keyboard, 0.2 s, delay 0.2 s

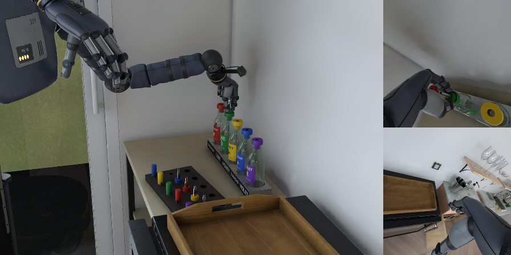R -173 254 909, 0 100 0, 93 0 -36, 96, tips 15 -12 123, 21 106 124, 4 106 125, -13 107 122, -28 104 102. L 132 615 1766, 1 100 2, -51 2 -86, 15, tips 16 -31 124, 23 -61 125, 7 -61 124, -10 -43 56, -22 -42 51. Base. Camera 819, 0 36 93, 100 0 0

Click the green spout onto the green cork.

L> d1 r9 x15
